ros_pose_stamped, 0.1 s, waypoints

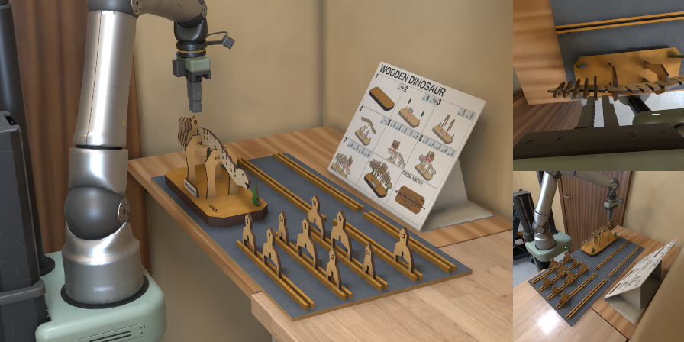R 379 374 209, 0 0 -100, -2 -100 0, 12. Base. Camera -283 -1441 750, 38 86 -34, 91 -42 -3
pose: {position: {x: 0.3785, y: 0.3740, z: 0.2089}, orientation: {x: 1.000, y: -0.009, z: -0.002, w: 0.001}}
gripper: {position: 0.0123}
base: {forward: 0.0000, left: 0.0000, turn_left: 0.000}

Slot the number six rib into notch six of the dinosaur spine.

pose: {position: {x: 0.3822, y: 0.3523, z: 0.2169}, orientation: {x: 1.000, y: -0.005, z: -0.003, w: -0.001}}
gripper: {position: 0.0343}
base: {forward: 0.0001, left: 0.0000, turn_left: 0.000}
